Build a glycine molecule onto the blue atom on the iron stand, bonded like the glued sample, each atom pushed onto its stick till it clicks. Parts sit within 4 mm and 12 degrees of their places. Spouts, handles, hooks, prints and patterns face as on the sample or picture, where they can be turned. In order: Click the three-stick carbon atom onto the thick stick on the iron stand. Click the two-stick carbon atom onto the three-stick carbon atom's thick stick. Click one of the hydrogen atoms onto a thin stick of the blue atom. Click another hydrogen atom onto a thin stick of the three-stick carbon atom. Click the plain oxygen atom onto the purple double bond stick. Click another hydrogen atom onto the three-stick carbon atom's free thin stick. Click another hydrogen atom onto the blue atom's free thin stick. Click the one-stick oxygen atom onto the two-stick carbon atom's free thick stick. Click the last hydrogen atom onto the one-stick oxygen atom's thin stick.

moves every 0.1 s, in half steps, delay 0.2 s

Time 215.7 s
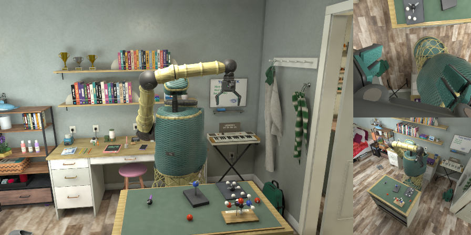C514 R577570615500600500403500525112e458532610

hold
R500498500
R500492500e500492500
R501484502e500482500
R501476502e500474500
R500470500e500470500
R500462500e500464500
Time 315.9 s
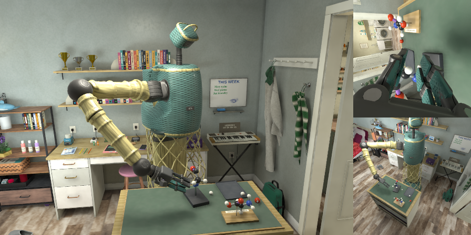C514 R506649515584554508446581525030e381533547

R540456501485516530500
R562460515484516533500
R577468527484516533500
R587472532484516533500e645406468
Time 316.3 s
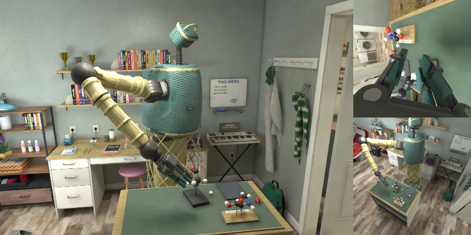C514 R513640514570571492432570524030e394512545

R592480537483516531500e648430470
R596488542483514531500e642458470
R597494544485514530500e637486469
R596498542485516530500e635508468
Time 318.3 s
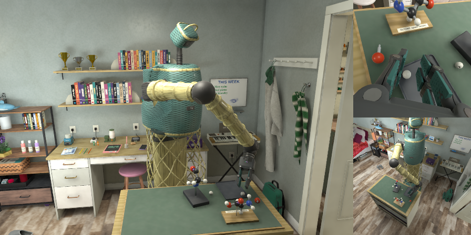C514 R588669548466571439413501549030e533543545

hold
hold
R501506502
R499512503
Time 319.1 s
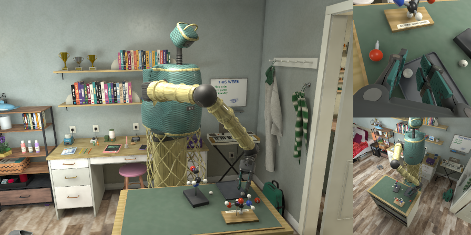C514 R588674548466571438413500549030e535547545

R497506503
R493502504
R495504504
R498508501
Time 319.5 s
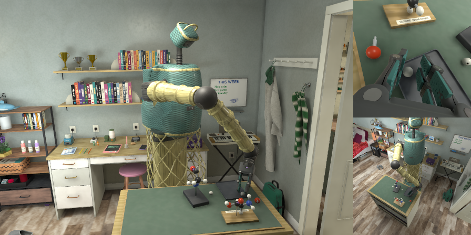C514 R588676549466571438413501549030e535548546

R500510500
R500506500
hold
R500500500500500500470
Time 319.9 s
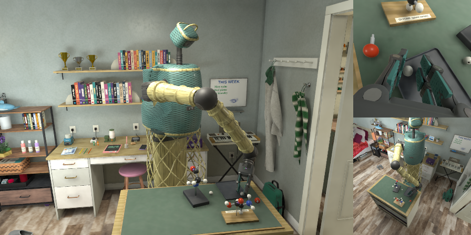C514 R587678549466571438413501549030e535550546

hold
hold
hold
hold
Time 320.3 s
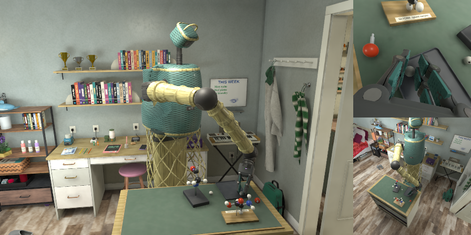C514 R587678549466571438413500549021e535550546

hold
R500496500501498504500
R500494500503494508500
R500490500504488511500
R499486503507482515500
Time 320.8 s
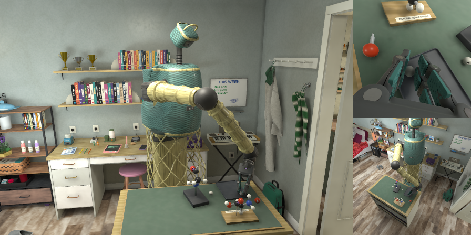C514 R587677549465570438412498547020e535549546

R497482503509478520500
R494480502510476524500e501482502
R491480503510474524500
R489482504510474524500
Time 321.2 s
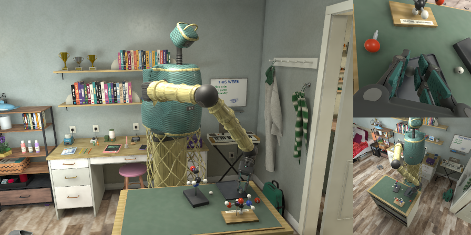C514 R587674549465569437407482532020e536545547

R487484504508476525500
R485486507508476525500
R484488508511474526500
R480488509511474526500
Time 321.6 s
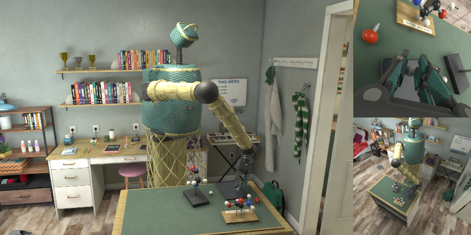C514 R584670550465567435408463512020e537541548

R477490508510474524500
R477490508510476524500
R478492509510476524500
R478492509510474524500
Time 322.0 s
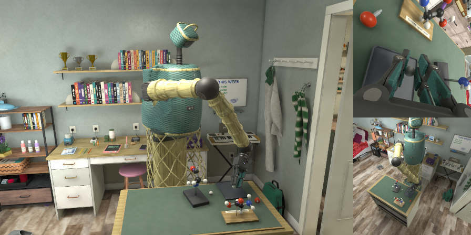C514 R579668552465566433416446491020e537536549

R475492508511474526500
R473494509510476524500
R472496510510474524500
R473496509510474524500
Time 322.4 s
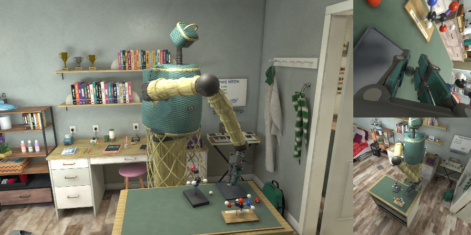C514 R574666554466565432431434471020e538532550

R474496511510476524500
R472496511510476524500
R470496510510474524500
R470498510511474526500e498492501
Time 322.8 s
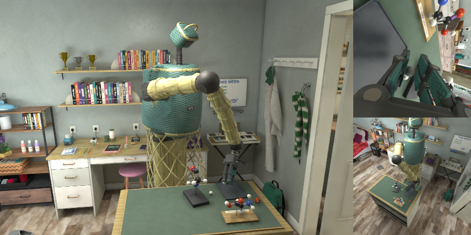C514 R568666556468564430451426454020e538529551

R472498510510474524500e501492504
R470498510510476524500e505488509
R470498510510476524500e505486509
R470498510510474524500e502488506
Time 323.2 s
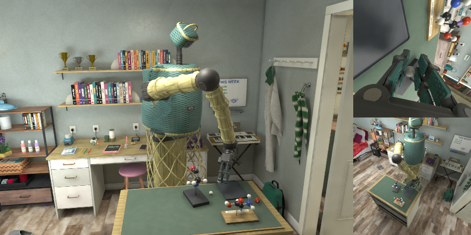C514 R561665558470564429476423441020e538526552

R469498508510474524500e502488506
R466500507510474524500e502488506
R468498506511474526500e505488509
R468498506509476527500e504488505
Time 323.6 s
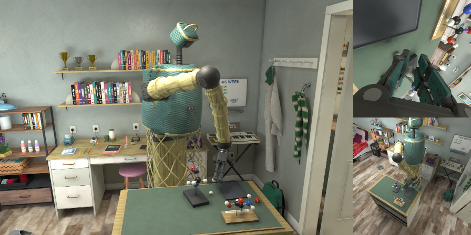C514 R554665560473564428503426433020e539523554

R468500506510476524500e504490507
R468502504510474524500e504488507
R468500504510474524500
R470500504510474524500e499490503
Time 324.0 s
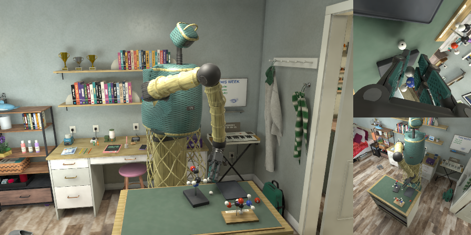C514 R547665561474564428530434431020e540521555

R471500501510476524500e476504479
R470500499510476524500e470508472
R471500495510474524500e486500490
R473500494510474524500e499490503
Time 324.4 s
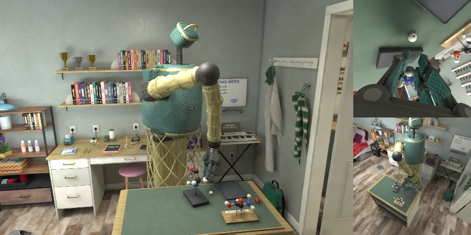C514 R541666561476565428554447434020e536521552

R478500497509478522500e502488506
R484500497508480518500e502488506
R487500494504486513500
R492500496503492508500
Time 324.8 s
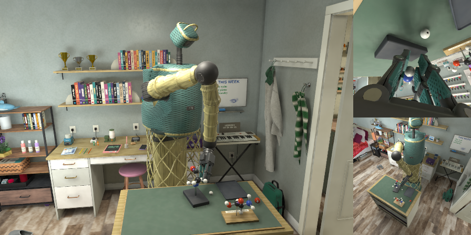C514 R536666560478566428572462443020e537518553

R497500499501496504500
hold
hold
R499498496498500501500
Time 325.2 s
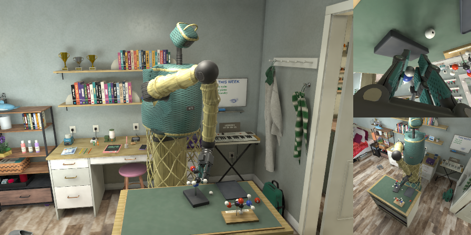C514 R535666560479567428576466445020e537518554

R496498493
R495498491499500503500
R496498493
R496500493
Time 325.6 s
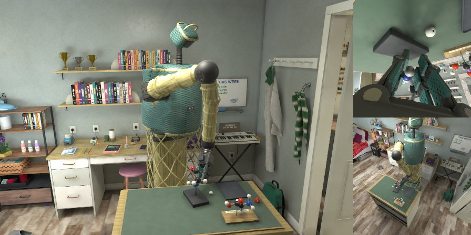C514 R534665558478566428577466446020e537517554

R493500492
R493500492
R496500493
R496502493
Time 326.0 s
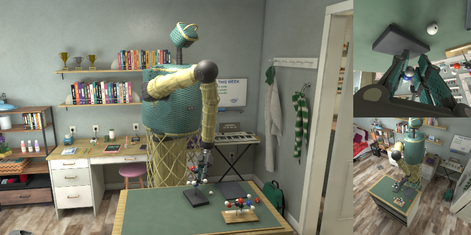C514 R533666556478566428577466446020e536517553

R495502491
hold
R495502491
hold
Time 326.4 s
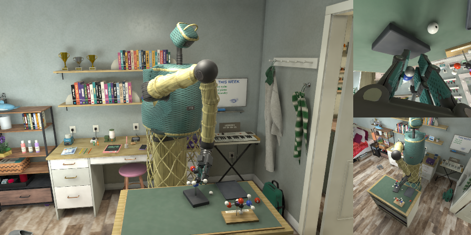C514 R533666556478566428577466446020e536517553

hold
R499500496
R501498502
R501498504
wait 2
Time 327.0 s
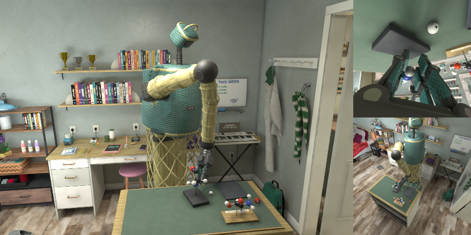C514 R533666556478566428577466446020e536517553

R503498503498500501510
R503498503498500501509
hold
hold
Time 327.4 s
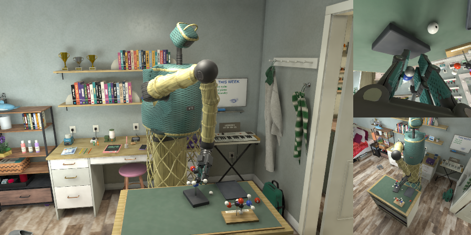C514 R533665556478565428577466446031e537517554

hold
R498500501
R498500501
hold
hold
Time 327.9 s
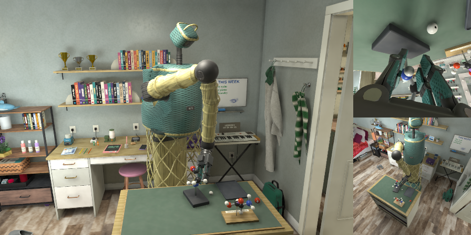C514 R533665557478565427577466446030e537517554

R503498501499504496500
R506496504500508494500
R513496506499514490500
R520494508497520486500e485502488
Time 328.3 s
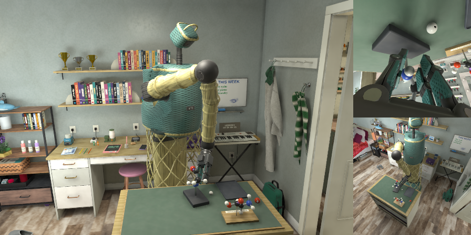C514 R534665557477566428575464444030e536517553

R525492506496524482500e483504487
R533492504495528478500e485502488
R536492501494530477500e485504488
R540494499495530478507e485504488
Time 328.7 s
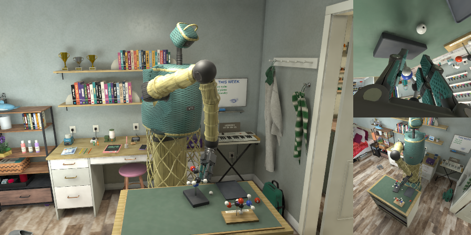C514 R539664558474567430558454433030e533517551

R540496495495530478500e488506489
R542496492495530478500e488506489
R543494490495528478500e485506488
R545496489495528478500
